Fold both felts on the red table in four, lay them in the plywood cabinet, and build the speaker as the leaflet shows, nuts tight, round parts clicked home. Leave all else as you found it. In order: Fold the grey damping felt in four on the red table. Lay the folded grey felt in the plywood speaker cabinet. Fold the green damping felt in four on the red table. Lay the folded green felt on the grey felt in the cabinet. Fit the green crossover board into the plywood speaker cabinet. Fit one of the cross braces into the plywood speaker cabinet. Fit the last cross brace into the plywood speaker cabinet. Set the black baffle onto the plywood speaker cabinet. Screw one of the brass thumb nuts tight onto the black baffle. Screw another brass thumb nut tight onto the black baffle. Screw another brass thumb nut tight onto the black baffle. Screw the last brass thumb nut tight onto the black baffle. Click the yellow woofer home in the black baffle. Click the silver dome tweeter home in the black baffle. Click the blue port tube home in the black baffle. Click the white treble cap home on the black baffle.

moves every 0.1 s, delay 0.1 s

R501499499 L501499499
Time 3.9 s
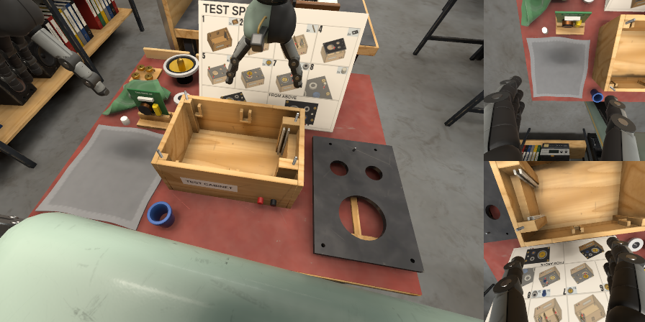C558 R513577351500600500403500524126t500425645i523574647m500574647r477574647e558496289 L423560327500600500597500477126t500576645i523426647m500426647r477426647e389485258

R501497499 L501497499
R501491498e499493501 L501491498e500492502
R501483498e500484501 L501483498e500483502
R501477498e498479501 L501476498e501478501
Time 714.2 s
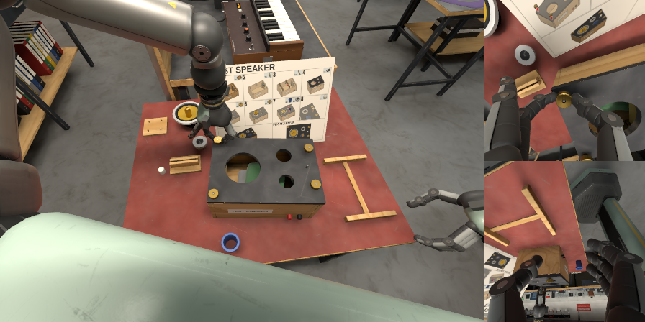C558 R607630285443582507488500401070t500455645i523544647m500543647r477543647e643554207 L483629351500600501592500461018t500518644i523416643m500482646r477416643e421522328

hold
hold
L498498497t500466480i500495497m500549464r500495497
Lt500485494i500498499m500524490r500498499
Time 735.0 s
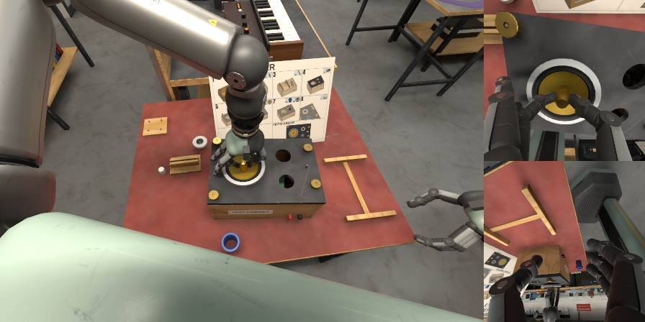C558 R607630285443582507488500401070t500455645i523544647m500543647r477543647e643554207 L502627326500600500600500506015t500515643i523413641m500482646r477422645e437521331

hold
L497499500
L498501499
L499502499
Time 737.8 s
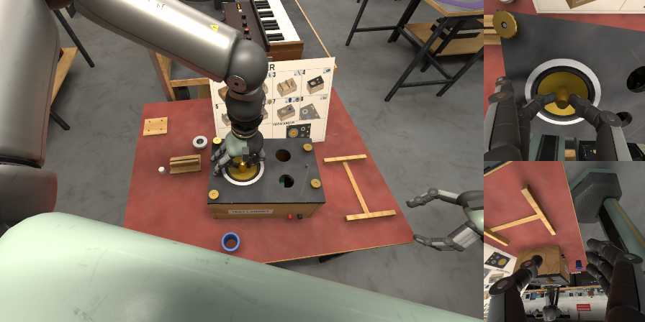C558 R607630285443582507488500401070t500455645i523544647m500543647r477543647e644554208 L502629327500600500600500506015t500515643i523413641m500481645r477422645e437523332

L498506499
L498503499
L498501499
L498498499
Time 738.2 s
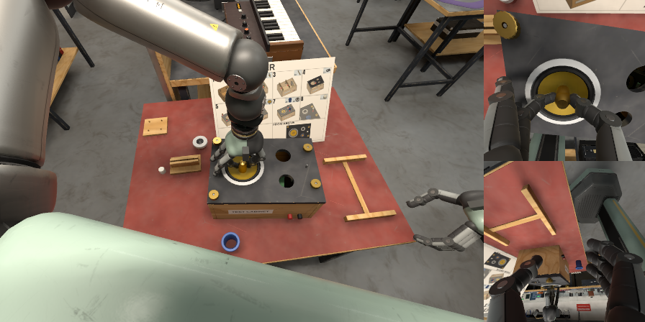C558 R607630285443582507488500401070t500455645i523544647m500543647r477543647e643554208 L502629327499600500600501506015t500515643i523413641m500482645r477422645e437523332

L498497498
L498496498
L499496499
L499496499
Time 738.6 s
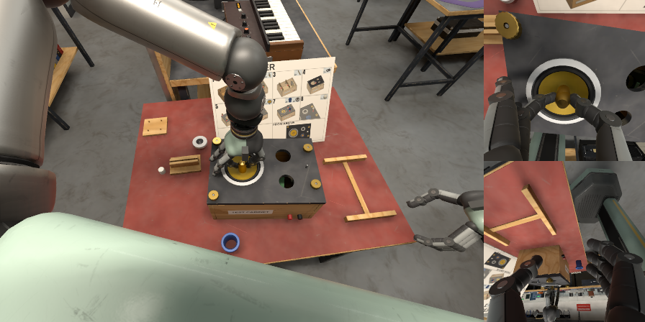C558 R607630285443582507488500401070t500455645i523544647m500543647r477543647e643554207 L501628326499600500600501506015t500515643i523413641m500482646r477422645e436522331

hold
hold
hold
L499494499
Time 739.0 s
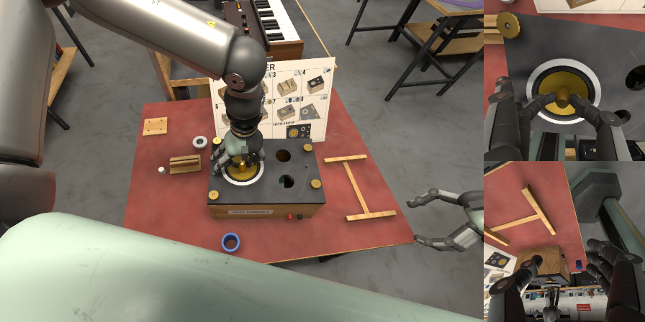C558 R607630285443582507488500401070t500455645i523544647m500543647r477543647e643554207 L501628326500600500600500506015t500515643i523413641m500482646r477422645e436522331

L499491499
L499488499
L499487499
L499487499e501491496
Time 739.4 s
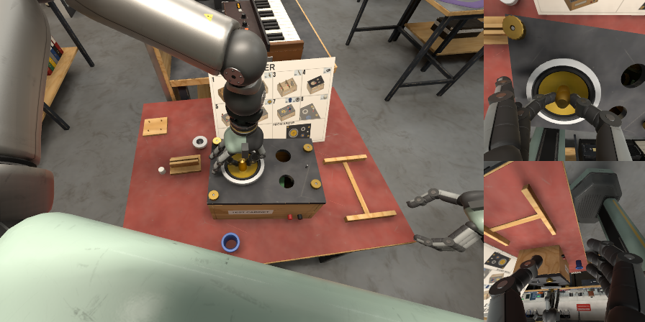C558 R607630285443582507488500401070t500455645i523544647m500543647r477543647e643554207 L502625326500600500600500505015t500515643i523413641m500482646r477422645e435521331

L499490499e501492497
L499494499
hold
L498501500
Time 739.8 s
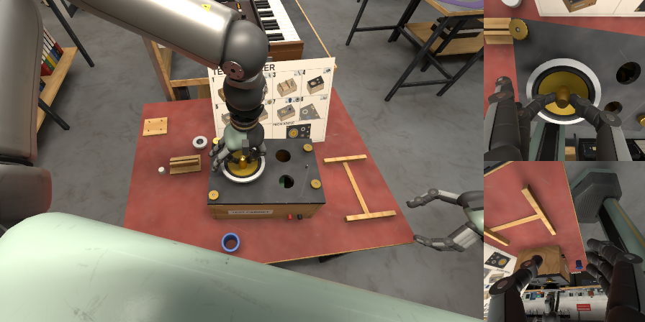C558 R607630285443582507488500401070t500455645i523544647m500543647r477543647e643554207 L502622326500600500600500505015t500515643i523413641m500482646r477422645e435518330

L498505499
L499508499
L499509499
L499507499
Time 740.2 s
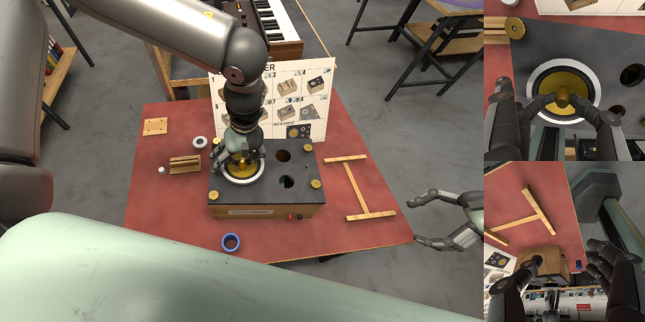C558 R607630285443582507488500401070t500455645i523544647m500543647r477543647e643554207 L502625326500600500600500506015t500515643i523413641m500482646r477422645e436520330

L499504499
L499502499
L499502498
hold
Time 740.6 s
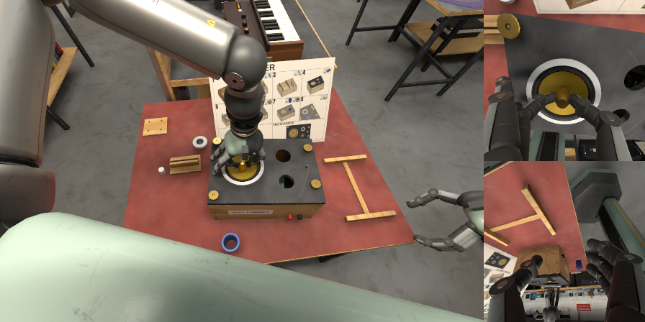C558 R607630285443582507488500401070t500455645i523544647m500543647r477543647e643554207 L502628326500600500600500506015t500515643i523413641m500482646r477422645e436522331

hold
hold
hold
L499499500
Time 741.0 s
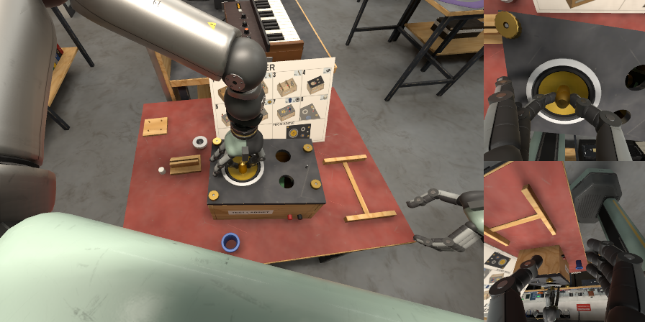C558 R607630285443582507488500401070t500455645i523544647m500543647r477543647e643554207 L502628326500600500600500506015t500515643i523413641m500482646r477422645e436522331

L499500500
hold
hold
L498500499
